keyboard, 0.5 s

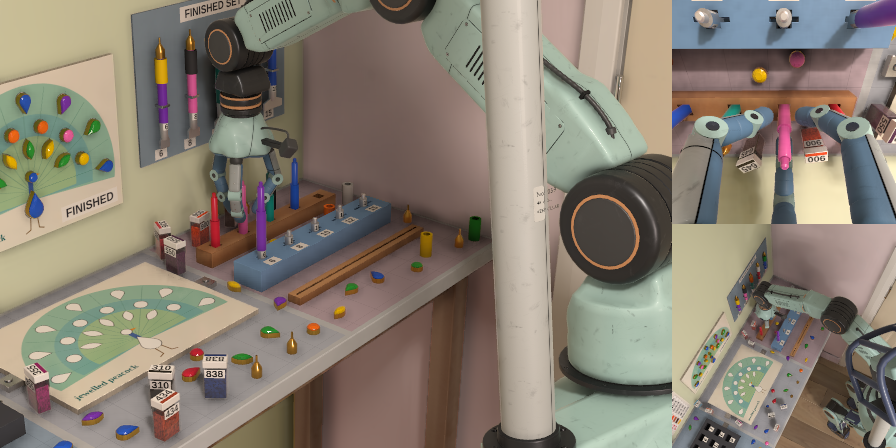R -127 669 1524, 0 100 -1, -93 0 -37, 26, tips 0 -21 147, 18 11 147, -18 11 147. Camera 733, 1 41 91, 100 -2 0

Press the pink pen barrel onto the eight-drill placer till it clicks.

> f1 x16 thumb 0 8 0 index -8 -5 1 middle 8 -5 1
